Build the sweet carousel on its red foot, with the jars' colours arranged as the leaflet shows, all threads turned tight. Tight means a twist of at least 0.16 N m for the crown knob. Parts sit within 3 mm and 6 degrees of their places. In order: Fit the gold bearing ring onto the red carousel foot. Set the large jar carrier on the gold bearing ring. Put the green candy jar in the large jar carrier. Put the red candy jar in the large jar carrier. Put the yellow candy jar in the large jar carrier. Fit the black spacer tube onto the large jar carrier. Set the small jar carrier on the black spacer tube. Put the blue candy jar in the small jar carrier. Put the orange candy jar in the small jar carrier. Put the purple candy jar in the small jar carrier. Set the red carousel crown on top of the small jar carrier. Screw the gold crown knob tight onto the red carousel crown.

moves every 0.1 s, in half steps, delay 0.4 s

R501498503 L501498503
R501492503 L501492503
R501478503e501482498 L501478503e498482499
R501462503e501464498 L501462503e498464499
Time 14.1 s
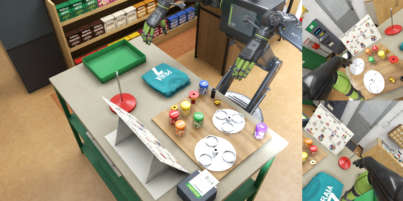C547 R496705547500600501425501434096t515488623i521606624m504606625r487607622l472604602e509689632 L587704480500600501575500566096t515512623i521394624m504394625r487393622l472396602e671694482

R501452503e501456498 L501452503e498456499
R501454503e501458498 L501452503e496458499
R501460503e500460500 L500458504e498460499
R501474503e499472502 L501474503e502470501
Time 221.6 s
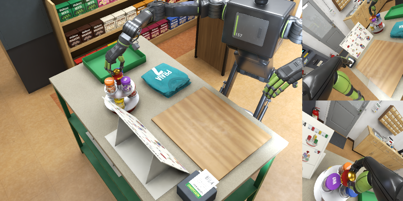C547 R445726511501600500402501480024t513529624i524568625m506567625r490540561l479540556e496692588 L608691434500600501597499523096t515512623i521394624m504394625r487393622l472396602e692685453

R500498504502484501500t500499500i500502500m500502500
R499498504500434500500t501498500i500503500m500503500
R500498504500404500500
R500498504499394502500i500501500m500501500
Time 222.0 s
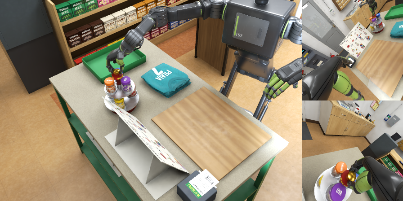C547 R445726511500600500408500539024t513528624i524568625m507567625r490540560l479540554e499690572 L608691434500600501597499523096t515512623i521394624m504394625r487393622l472396602e692685453

R501496503499394502500t501501500i500496500m500496500r500500505l500499505
R499496502499404502500t501500500
R500496500497424501500
R502496501498458499500t501504499i499499500m500500499l501500500
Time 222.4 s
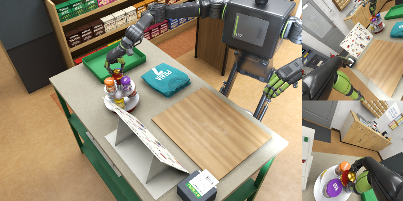C547 R445726511500600500403500477030t514526624i524571625m507570625r490540561l479540555e496692588 L608691435500600501597499523096t515512623i521394624m504394625r487393622l472396602e692685453

R504496501498488499500t501511498i499497499m500499499r500500498l501500498
Rt501516496i499495498m500496498r500500497
Rt500511498i500496499m500497500l501500497
R503496499500512500500t500509498i500495499m500496499r500500497
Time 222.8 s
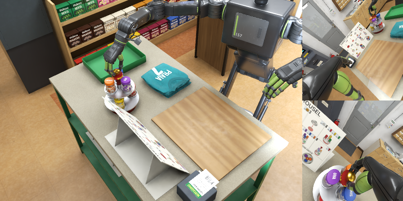C547 R445726511500600500428500430027t515526624i524568625m506567625r490540566l478539560e496693595 L608691434500600501597499523096t515512623i521394624m504394625r487393622l472396602e692685453

R503498499500550500500r500500497l501500497
R503498499501586498500t501510498
R503498499501602498500t503511497i499495499m500496499r500500497l500500498
R503498499500608500500t504512497i499494499l500500498
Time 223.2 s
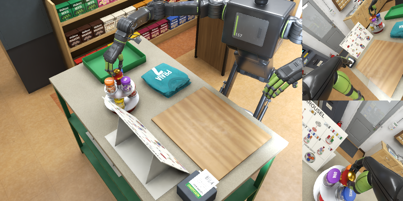C547 R445726512500600500427500432025t514528624i524569625m506567625r491540563l479539557e496693596 L608691435500600501597499523096t515512623i521394624m504394625r487393622l472396602e692685453

R500498500500612500500m499495499r499500497l500500498
R500498500502602501500t503509498i499496499m500496499
R502498501502552501500t501503500i500499500m500499500r500500501l500500501
R501498503502496501500t500499500i500502500m501502500
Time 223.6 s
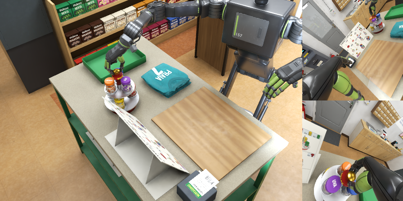C547 R445726511501600499400501496023t512529624i524568625m507566624r491540559l479539554e497691584 L608691434500600501597499523096t515512623i521394624m504394625r487393622l472396602e692685453

R499498502500444500500t501497500i500504500m500504500
R499498502500408500500
R500498504499392502500i500501500
R502498505499392502500t502501500i500496500m500496500r499500506l500500506
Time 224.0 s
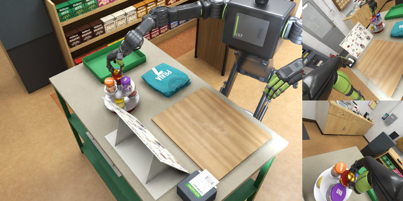C547 R445726511500600500406500535025t512528624i524568625m506567625r491540559l479539554e499690574 L608691434500600501597499523096t515512623i521394624m504394625r487393622l472396602e692685453

R501496503499402502500t502501500
R499496502499426502500t502500500i500496500
R502498501498494499500t501504500i499500500m500501500l500500501
R504498500499562497500t501509498i499498499m500499499r500501498l500500498
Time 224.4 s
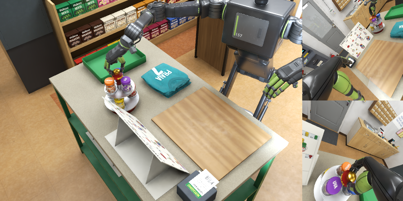C547 R445726511500600500408500461030t513525624i524570625m506569625r490540561l479539555e496692591 L608691435500600501597499523096t515512623i521394624m504394625r487393622l472396602e692685453

R504498500501596498500r500500497l501500497
R502496501500608500500t502509498i500496499m500497499
R500496500500612500500t503509498i500496499m500497499r500500497l501501497
R500496500500608500500t502508498l501500498
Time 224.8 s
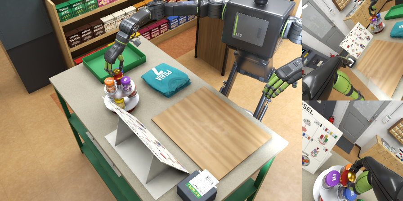C547 R445727511501600500411501453026t514527624i523569625m506568625r490540565l478539559e496692593 L608691435500600501597499523096t515512623i521394624m504394625r487393622l472396602e692685453

R502496501502564501500t501504499i500499500m500499500r500500499l501500500
R501496503501508503500t500499500i500502500m500501500r500500502l500500502
R499496504499454502500t501497500i500503500m500503500l500500502
R499496504500414500500t501498500
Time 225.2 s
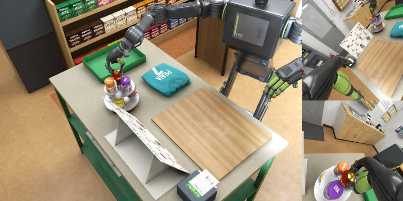C547 R445726511501600499403501522024t513528624i524568625m506567624r490540562l479540556e497690580 L608691434500600501597499523096t515512623i521394624m504394625r487393622l472396602e692685453

R500496504500396500500i500501500
R501498503499392502500t502502501i500498501m500498501r500500503l500500502
R501498503499400502500t502499501i500497501m500497501
R501496503499416502500i500496500m500496500
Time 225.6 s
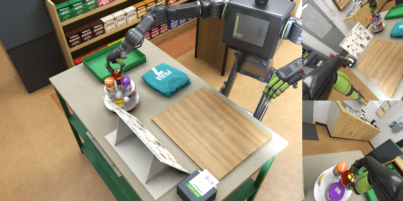C547 R445726511500600500400500506029t513526624i524570625m506569624r490540563l479539557e497690582 L608691434500600501597499523096t515512623i521394624m504394625r487393622l472396602e692685453

R501498503498478499500t501505499i500498499m500499499e502514505
R502498501498552499500t501511497i499496498m500497498r500500498l501500498
R504498500500592500500t501515496i499494498m500495498r500500497
R503496499500606500500l501500497
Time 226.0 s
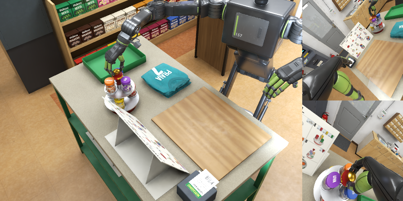C547 R445726511500600501418500442028t515526625i524569626m506568626r490540566l478539559e496692593 L608691435500600501597499523096t515512623i521394624m504394625r487393622l472396602e692685453

R501496498498612499500t503513497i499494499m500495499r500500497
R500496500500612500500t504512497l500500498
R502496501502574501500t502506499i500498500m500498500r500500499l500500499
R501496503502520501500t501500500i500501500m500501500r500500502l500500501
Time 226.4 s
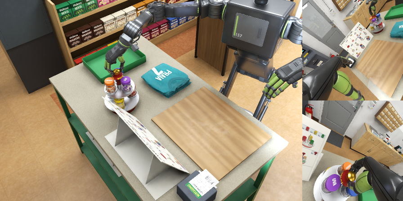C547 R445727511501600500401501487023t513529624i524568625m506566624r490540563l479539557e496692586 L608691435500600501597499523096t515512623i521394624m504394625r487393622l472396602e692686453

R499496502500464500500t500498500i500503500m500503500r500500502
R499496504500418500500
R500496504499396502500t500499500
R502498505499392502500t502500500r500500502l500500502
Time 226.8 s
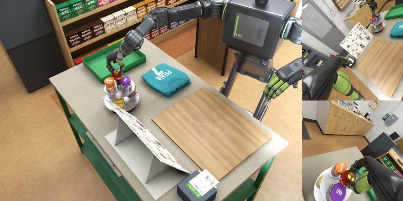C547 R445726511500600500408500538024t513528624i524568625m506567625r490540562l479540556e499690572 L608691434500600501597499523096t515512623i521394624m504394625r487393622l472396602e692686453

R501498503499398502500i500496500m500497500r500500503l500499503
R499496502497410501500
R499496502498464499500t501500500m500501500
R502498501498540499500t501504500i499500500m500499500r500500499l501500500
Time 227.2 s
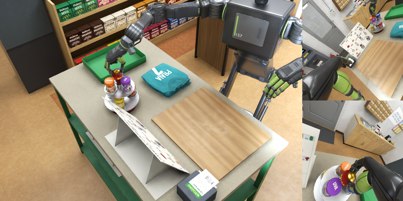C547 R445726511500600501402500478029t513525624i524570625m506569625r490540564l479540557e496692585 L608691434500600501597499523096t515512623i521394624m504394625r487393622l472396602e692686453

R504498500501588498500t501510498i499498499m500498499r500500497l501501498
R504498501501606498500t501511498i499497499m500496499l501500497
R502498501500610500500t502511498i500495499m500496499r500500497l501500497
R500498500500612500500t502511497m500495498r500500497l501500497
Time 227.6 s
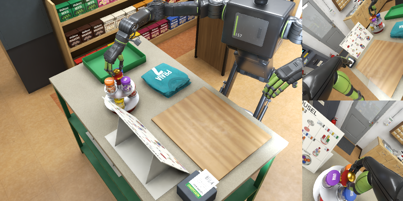C547 R445726511500600500415500447028t515526624i524568625m506568625r490540566l479539560e496693594 L608691434500600501597499523096t515512623i521394624m504394625r487393622l472396602e692686453

R500496500500584500500t501506498i500497499m500498499r500500499l500500499
R501496503502532501500t501501500i500501500m500501500r500500501l500500501
R500496504502474501500t501498500i500503500m500503500
R499496504500426500500t501498500i499503500
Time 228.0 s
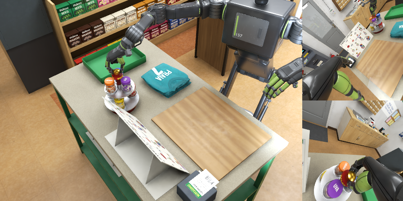C547 R445726511501600499403501525024t514528624i524567625m506566625r490540562l479539556e498691576 L608691434500600501597499523096t515512623i521394624m504394625r487393622l472396602e692686453

R500498504500400500500m500502500r500500501l500500501
R500498504499392502500t500499500i500499500
R501496503497394501500t501500501i501497501m500496501r500501503l500500502
R501496503497406501500t501499501m500496501
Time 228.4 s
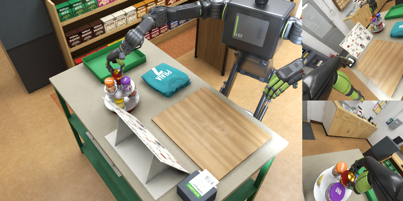C547 R445726511500600500403500523028t514527624i524569625m506569625r490540563l479539557e498690575 L608691434500600501597499523096t515512623i521394624m504394625r487393622l472396602e692686453

Rt501500500i500499500m500499500
R502498501498524499500t501506499i499498499m500500499r500500499
R504500500501578498500t500503500i499496500m500498500r499500500
R503498499501602498500i500496500m500498500
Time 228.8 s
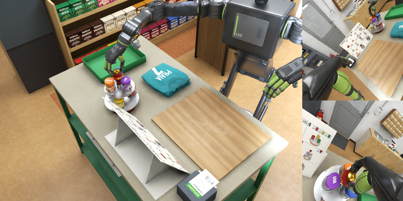C547 R445726511500600500420500440028t514525625i524569626m506568626r490540566l479539559e496693595 L608691435500600501597499523096t515512623i521394624m504394625r487393622l472396602e692686453

R503496499500610500500t501501500i500496500
R502498501500612500500i500496499
R502498501500594500500t502497499i500502499m500504500
R502498501502542501500t503496499i500503499m500505500
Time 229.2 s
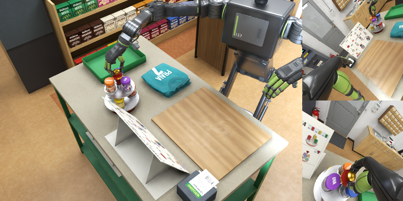C547 R445726511501600500402501479026t513526625i524568626m506567626r490540566l479539559e496692588 L608691434500600501597499523096t515512623i521394624m504394625r487393622l472396602e692686453

R503496503502486501500i499504500m500505500
R502496507500436500500t501498500m500501500e485514561
R500498506500404500500t499500500
R498498506499392502500
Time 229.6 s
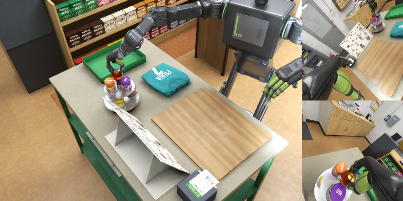C547 R445726511500600499408500539029t514525624i524567625m506569625r490540566l479539559e499690573 L608691434500600501597499523096t515512623i521394624m504394625r487393622l472396602e692686453

R501498503499392502500t499504500i501495500m500495500
R502498501499404502500m500495500
R501496498497424501500t500504501i500496500
R500496500497458501500t501500500m500499499
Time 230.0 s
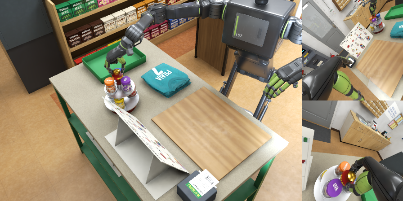C547 R445726511500600500403500477034t515522624i523571625m506571625r490540566l479539559e496692588 L608691435500600501597500523096t515512623i521394624m504394625r487393622l472396602e692685453

Rt500504499i499497499m500498499r500500499l500500499
Rt501509497i499494498m500496498r500500497l500500497
R504496501t500508498i500495499m500497499l501500497
R504496501500512500500t500508498i500495499m500497499r500500497l501501497
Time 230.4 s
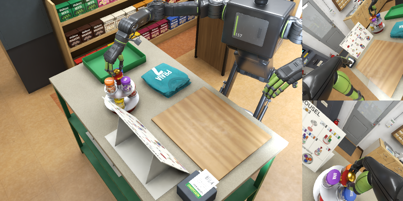C547 R445726511500600500428500431027t515526625i524568626m506567625r490540566l479539559e496693595 L608691434500600501597499523096t515512623i521394624m504394625r487393622l472396602e692686453

R504496501501550498500t500509498i499494498m500495499r500500497l501501497
R504498501501586498500i499493498
R502498501501602498500t502509498r500500497l500500498
R502498501501606498500t502511497i499492498m500494498r500501497l500500498
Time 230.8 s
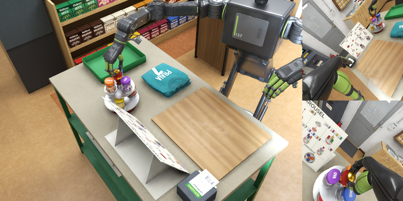C547 R445726511500600500427500432025t515527624i524567626m506566625r490540563l479539556e496694596 L608691434500600501597499523096t515512623i521394624m504394625r487393622l472396602e692686453

R502498501500610500500t503512497
R504498501502600501500t502509498i499494499m500496499
Rt501503500i500499500m500499500r500500501
R504498501502496501500t500499500i500502500m500501500l500500501
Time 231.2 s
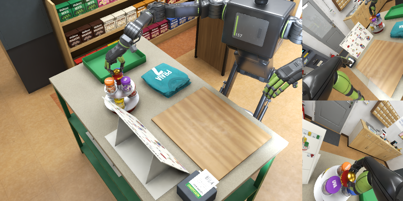C547 R445726511501600499400501496024t514527624i524566625m506565625r490540559l479540554e497692584 L608691434500600501597499523096t515512623i521394624m504394625r487393622l472396602e692685453

R501498503500444500500t500497500i500503500m500503500r500499501
R501498503500408500500
R501496503500392500500
R501496503500392500500t501501500i499499500r500500507l501499506
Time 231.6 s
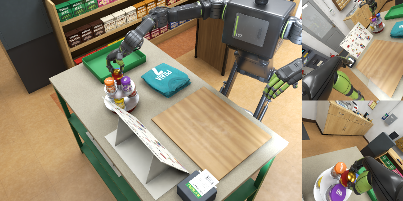C547 R445726511499600500406499535025t514526624i524567626m506566625r490541559l478540553e499690573 L608691434500600501597499523096t515512623i521394624m504394625r487393622l472396602e692685453

R501498503499402502500t502505500i499497500m500498500r500500506l501499505
R502498501497424501500t502510499i499495499m500496499r500501502l501500502
R502496501498492499500t502513497i499493498m499493498r500500497l500500497
R502498501499562497500i499493498r500500497l501500497
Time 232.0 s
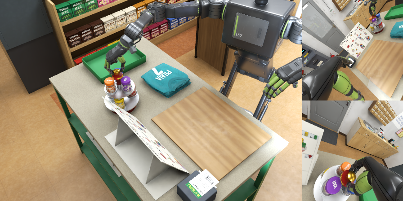C547 R445726511500600501408501462030t514524624i524569625m507569625r490540561l478540555e496692591 L608691435500600501597499523096t515512623i521394624m504394625r487393622l472396602e692686453

R503498499498598499500t501512497i499492498m500494498r500500497l501500498
R503498499500608500500t502512497r500500497l501501498
R502498501501612498500l500500498
R502498501501608498500t503510498i499494499m500496499r500500498l500500498
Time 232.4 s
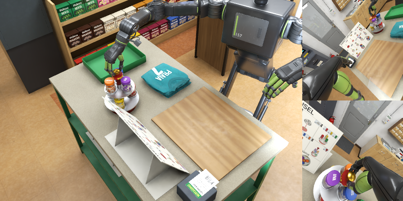C547 R445726511501600500412501453024t514528624i524567625m506566625r490540562l479539556e496692593 L608691435500600501597499523096t515512623i521394624m504394625r487393622l472396602e692686453

R502498501502564501500t501504499i500498499m500498499r500501500l500499500
R501498503502508501500t500499500i500501500m500501500r500500501l500500502
R500498504500454500500t501497500i500503500m500503500l500500502
R500498504500414500500r500500501
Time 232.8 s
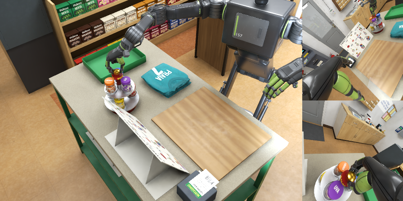C547 R445726511501600499405501532023t513528624i524567625m506566624r490540559l479539553e498690574 L608691434500600501597499523096t515512623i521394624m504394625r487393622l472396602e692686453

R501496503499394502500t500499500
R501496503499392502500t501502500i500497500m500497500r500500506l500500505
R501496503499400502500t502504500i500498500m500499500r500500505l500500504
R501498503499416502500t502509498i499496499m500497499r500500502l500500501
